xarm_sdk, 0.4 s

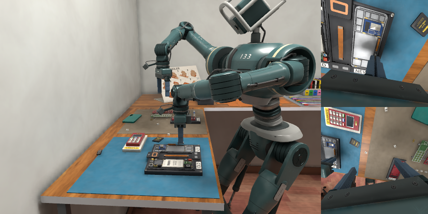R 362 -263 210, 1 0 -100, 0 -100 0, 110. L 376 -14 43, 1 0 -100, -43 -91 0, 4. Base. Camera 756 898 429, -30 -92 -23, -95 32 -4
right.set_servo_cartesian([362.5, -262.6, 210.4, -179.8, -0.4, -0.1])
right.set_gripper_position(850)
left.set_servo_cartesian([375.9, -13.5, 42.8, 179.9, -0.4, -25.2])
left.set_gripper_position(28)
base.move(0.0, 0.0, 0.0)

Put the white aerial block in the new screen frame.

left.set_servo_cartesian([375.9, -13.3, 35.1, 179.9, -0.4, -25.2])
left.set_gripper_position(43)
base.move(0.0, 0.1, 0.0)
